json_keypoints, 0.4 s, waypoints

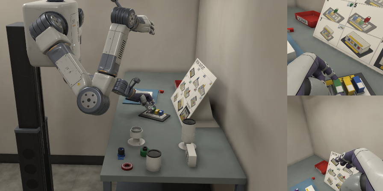R 406 -66 493, -20 75 -63, 84 46 28, 96, tips 15 -12 123, 21 106 124, 4 106 125, -13 107 122, -28 104 102. L 493 168 42, 59 -28 -76, -47 -88 -5, 13, tips 14 -28 124, 15 -67 125, 6 -45 63, -10 -43 56, -22 -42 51. Base. Camera 447 -1429 700, 0 94 -34, 100 1 2
{"right": {"points": [429.8, -156.2, 568.0, 357.0, -92.8, 476.1, 454.4, -39.2, 509.1], "thumb": [14.9, -12.0, 123.1], "index": [21.1, 105.6, 124.2], "middle": [3.9, 106.3, 125.3], "ring": [-12.6, 106.7, 121.6], "little": [-28.1, 104.4, 102.2]}, "left": {"points": [421.7, 201.5, 133.0, 485.2, 153.9, 41.5, 500.8, 182.8, 43.2], "thumb": [14.5, -28.5, 123.6], "index": [14.7, -67.5, 124.9], "middle": [6.2, -45.2, 62.6], "ring": [-10.0, -42.6, 55.9], "little": [-21.8, -41.6, 51.0]}, "base": [0.0, 0.0, 0.000]}

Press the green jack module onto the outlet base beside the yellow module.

{"right": {"points": [429.5, -157.0, 568.0, 356.7, -93.6, 476.2, 454.1, -40.0, 509.2]}, "left": {"points": [421.4, 200.5, 127.1, 487.9, 158.6, 35.8, 497.4, 176.2, 36.8], "thumb": [16.2, -48.5, 116.8], "index": [18.1, -47.0, 118.5], "middle": [6.3, -44.6, 63.3], "ring": [-10.1, -42.8, 55.5], "little": [-21.2, -40.9, 51.3]}}
